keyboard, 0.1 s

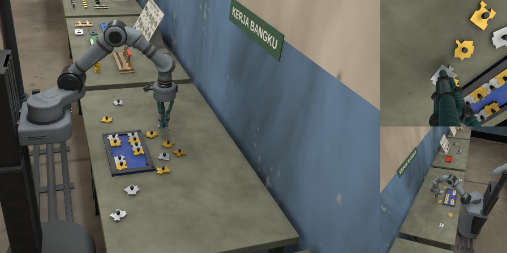R -59 1007 1677, 0 100 1, 32 1 -95, 12. Base. Camera 1074, 3 52 86, 100 -6 0

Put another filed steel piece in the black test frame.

> a11 f1 s23 e2 x12
